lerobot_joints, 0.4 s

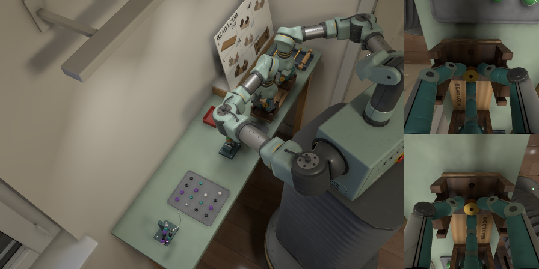R joints 79 36 -90 89 -130 100 32, 540 -208 51, -1 -1 -100, -99 16 1, 24, tips 0 -21 146, 16 9 146, -18 11 146. L joints 73 5 -85 84 -144 112 92, 482 -49 49, -1 0 -100, 64 77 0, 22, tips 0 18 145, 15 -10 146, -18 -12 146. Torso joints 386. Base. Camera -197 658 1309, 49 -27 -83, -62 -78 -11
{"right_j1.pos": 78.8, "right_j2.pos": 36.1, "right_j3.pos": -90.2, "right_j4.pos": 88.6, "right_j5.pos": -130.0, "right_j6.pos": 100.4, "right_j7.pos": 31.6, "right_grip.pos": 17, "right_thumb_x.pos": 0.0, "right_thumb_y.pos": -21.2, "right_thumb_z.pos": 145.9, "right_index_x.pos": 15.5, "right_index_y.pos": 9.2, "right_index_z.pos": 145.8, "right_middle_x.pos": -18.3, "right_middle_y.pos": 10.6, "right_middle_z.pos": 146.3, "left_j1.pos": 73.2, "left_j2.pos": 4.8, "left_j3.pos": -84.7, "left_j4.pos": 83.8, "left_j5.pos": -143.5, "left_j6.pos": 112.3, "left_j7.pos": 91.7, "left_grip.pos": 16, "left_thumb_x.pos": 0.0, "left_thumb_y.pos": 18.1, "left_thumb_z.pos": 144.8, "left_index_x.pos": 14.7, "left_index_y.pos": -9.5, "left_index_z.pos": 145.5, "left_middle_x.pos": -18.3, "left_middle_y.pos": -11.9, "left_middle_z.pos": 145.7, "t1.pos": 385.8, "forward.pos": 0.0, "left.pos": 0.0, "turn_left.pos": 0.0}

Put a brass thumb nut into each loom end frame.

{"right_j1.pos": 83.3, "right_j2.pos": 37.2, "right_j3.pos": -90.1, "right_j4.pos": 91.3, "right_j5.pos": -128.5, "right_j6.pos": 104.0, "right_j7.pos": 30.3, "right_grip.pos": 19, "right_thumb_x.pos": 0.0, "right_thumb_y.pos": -21.0, "right_thumb_z.pos": 145.9, "right_index_x.pos": 20.5, "right_index_y.pos": 11.2, "right_index_z.pos": 146.8, "right_middle_x.pos": -18.4, "right_middle_y.pos": 10.6, "right_middle_z.pos": 146.3, "left_j1.pos": 76.1, "left_j2.pos": 5.2, "left_j3.pos": -84.0, "left_j4.pos": 86.1, "left_j5.pos": -142.3, "left_j6.pos": 114.6, "left_j7.pos": 92.2, "left_grip.pos": 21, "left_thumb_x.pos": 0.0, "left_thumb_y.pos": 23.4, "left_thumb_z.pos": 145.9, "left_index_x.pos": 20.7, "left_index_y.pos": -12.5, "left_index_z.pos": 146.5, "left_middle_x.pos": -18.3, "left_middle_y.pos": -11.5, "left_middle_z.pos": 146.4, "t1.pos": 385.8, "forward.pos": 0.0, "left.pos": -0.2, "turn_left.pos": 0.0}
